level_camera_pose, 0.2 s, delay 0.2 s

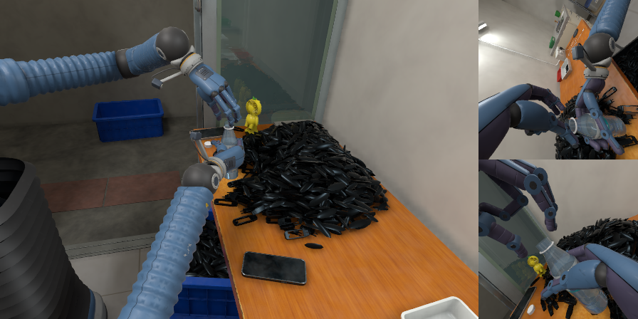R -33 453 798, -27 19 95, 96 -1 27, 22, tips 15 20 147, 22 61 140, 6 53 140, -10 63 137. L -23 356 767, 43 89 14, -62 18 76, 53, tips 15 -8 144, 23 -76 142, 6 -76 142, -9 -32 70. Camera 617, 3 54 84, 100 -5 0
R492613450473519595596499527022t500500500i500500500m500500500r500500500 L494589442543589514438518576053t500500500i500500500m500500500r500500500

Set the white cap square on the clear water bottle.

R492613449473519595596499527007t501521499i499488497m499495499r500494498 L490581458542590515436517575053t500502500m500499500r500500499
